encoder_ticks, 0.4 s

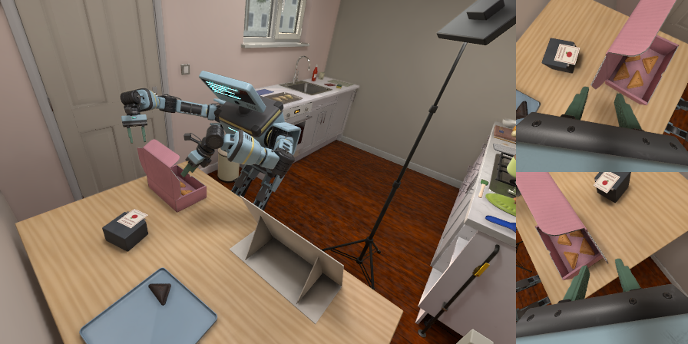R joints 131 38 -78 66 -70 84 -35, 655 -217 245, 21 50 -84, 92 -40 0, 48. L joints 129 38 -74 77 -79 81 -32, 643 180 253, 31 -44 -84, -93 -32 -17, 47. Torso joints 370. Base. Camera 1160 945 850, -67 -51 -54, -66 75 10
3535,2482,1163,2799,1251,3006,1649,48,3521,2479,1207,2926,1145,2974,1688,47,370,0,0,2048

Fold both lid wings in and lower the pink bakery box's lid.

3536,2471,1161,2783,1248,3008,1644,48,3509,2405,1208,2754,1200,3027,1649,47,370,0,0,2048
